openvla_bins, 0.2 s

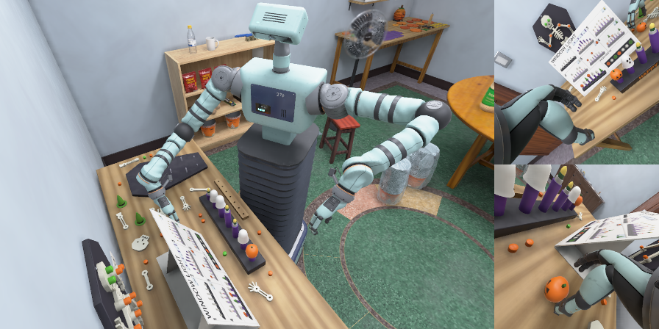R -305 223 1116, 2 76 65, 60 51 -61, 69, tips 12 -2 104, 20 80 105, 5 80 105. L 230 190 855, 1 76 64, 79 -40 46, 45, tips 13 -10 104, 20 -68 106, 5 -68 105. Base. Camera 957, -2 -76 -65

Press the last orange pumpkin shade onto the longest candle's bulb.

128 128 128 128 128 128 219 128 128 128 128 128 128 128 128 128 141 129 128 128 129 129 144 128 128 128 128 128 128 128 128 128 128 128 128
